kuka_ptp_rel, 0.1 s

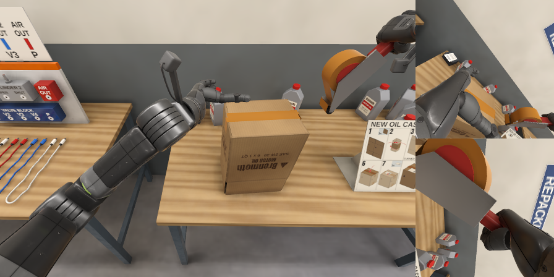R joints 87 57 -57 74 47 -62 -32, 637 -531 1288, 41 -70 -59, 89 46 7, 0, tips 22 60 107, 21 39 76, 6 38 66, -9 34 62, -22 33 60. L joints 52 17 -47 119 14 -69 136, 506 -63 1238, 39 -92 -10, -88 -40 24, 96, tips 18 34 109, 22 -129 107, 4 -131 108, -12 -132 104, -31 -125 83. Torso joints 386. Base. Head 0 43. Camera 76 -3 1482, 72 0 -69, 0 -100 0

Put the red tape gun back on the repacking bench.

R: PTP_REL {A1 0.24, A2 -0.11, A3 0.03, A4 0.53, A5 0.01, A6 -0.29, A7 -0.14}
L: PTP_REL {A1 0.19, A2 1.06, A3 0.19, A4 -0.20, A5 1.49, A6 1.47, A7 -1.16}
L: SET_thumb({thumb_x -0.2, thumb_y -8.0, thumb_z 6.8})
L: SET_index({index_x 0.0, index_y 6.0, index_z 5.0})
L: SET_middle({middle_x 0.0, middle_y 5.9, middle_z 4.9})
L: SET_ring({ring_x 0.1, ring_y 5.1, ring_z 4.8})
L: SET_little({little_x 1.3, little_y 5.0, little_z 5.0})
